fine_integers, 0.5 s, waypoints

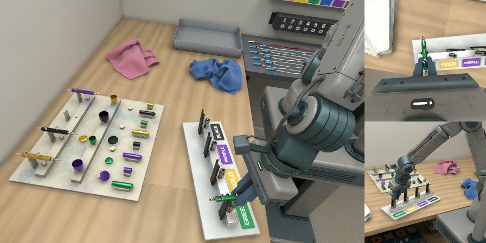R 313 398 902, 28 8 -96, 26 -97 0, 11. Base. Camera 441 654 1341, 3 -72 -70, -99 -13 9
31252,39824,90184,-30396,-4050,-4535,1051,0,0,0

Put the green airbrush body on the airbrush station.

31269,39834,90170,-30393,-4059,-4533,2551,-7,1,-4
